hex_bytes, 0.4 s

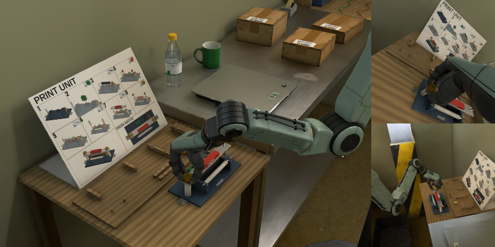R -8 768 889, 0 100 0, -75 0 67, 20, tips 13 37 148, 32 72 149, 8 80 151, -13 52 67. Base. Camera 813, -1 56 83, 100 2 0

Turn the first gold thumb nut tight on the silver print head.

7148F47067F37FF761B4E83C7AD80D7F589881280081C7EF8007D186F8008007FE
